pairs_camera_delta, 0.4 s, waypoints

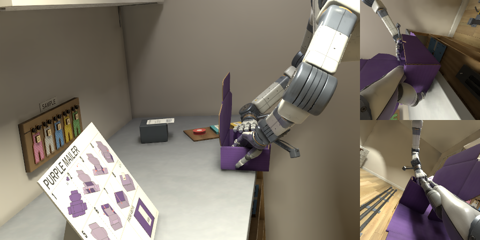R 275 101 1741, 1 89 -46, -28 -44 -85, 29, tips 55 104 74, 26 143 97, 4 153 102, -17 145 98, -40 124 82. L 193 141 1526, -59 72 36, -24 27 -93, 8, tips 14 -36 124, 21 -59 125, 4 -60 125, -12 -60 121, -27 -60 109. Base. Camera 1335, -8 -97 -23

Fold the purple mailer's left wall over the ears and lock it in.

R: position x=-1 y=+3 z=+0 rotation rx=+0.0 ry=+0.1 rz=-0.9 grip=+1 thumb thumb_x=-1 thumb_y=+0 thumb_z=+1 index index_x=+0 index_y=+0 index_z=+0 ring ring_x=+0 ring_y=+0 ring_z=+0 little little_x=+0 little_y=-1 little_z=+3 | L: position x=-3 y=+2 z=-1 rotation rx=-1.6 ry=+1.4 rz=-6.7 grip=+6 thumb thumb_x=+0 thumb_y=+4 thumb_z=+0 index index_x=+0 index_y=-4 index_z=+0 middle middle_x=+0 middle_y=-4 middle_z=+0 ring ring_x=+0 ring_y=-4 ring_z=+0 little little_x=+0 little_y=-4 little_z=+0
